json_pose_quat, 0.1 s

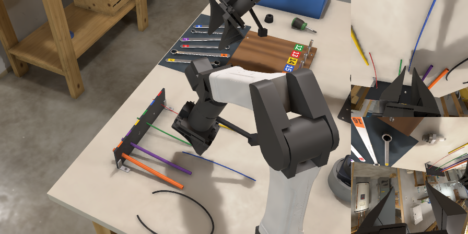R 480 -182 129, 49 63 -60, -81 59 -3, 75. L 340 126 35, 35 5 -94, -15 99 0, 18. Camera 56 643 780, 39 -56 -73, -83 -56 -2
{"right": {"position": [0.480, -0.182, 0.129], "rotation": [0.404, -0.410, 0.796, 0.189], "gripper": 0.075}, "left": {"position": [0.340, 0.126, 0.035], "rotation": [0.178, -0.076, 0.981, 0.014], "gripper": 0.018}}

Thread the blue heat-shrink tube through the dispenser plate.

{"right": {"rotation": [0.403, -0.410, 0.796, 0.189]}, "left": {"position": [0.336, 0.125, 0.029], "rotation": [0.178, -0.077, 0.981, 0.013]}}
